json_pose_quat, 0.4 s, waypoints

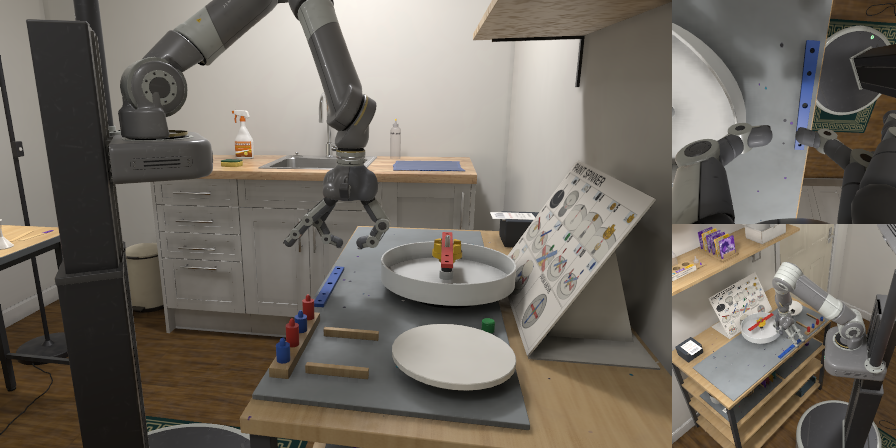R 420 -234 100, -2 1 -100, -84 54 2, 28, tips 0 -26 157, 30 124 157, 0 25 160, -30 125 157. Base. Camera 33 -1181 416, 34 91 -25, 93 -36 -2
{"arm": {"position": [0.420, -0.234, 0.100], "rotation": [0.006, 0.482, -0.876, -0.007], "gripper": 0.028, "thumb": [0.000, -0.026, 0.157], "index": [0.030, 0.124, 0.157], "middle": [0.000, 0.025, 0.160], "ring": [-0.030, 0.125, 0.157]}, "base": [0.000, 0.000, 0.000]}

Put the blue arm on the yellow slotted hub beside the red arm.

{"arm": {"position": [0.379, -0.219, 0.046], "rotation": [0.005, 0.482, -0.876, -0.012], "gripper": 0.027, "thumb": [0.000, -0.027, 0.157], "ring": [-0.030, 0.124, 0.158]}}
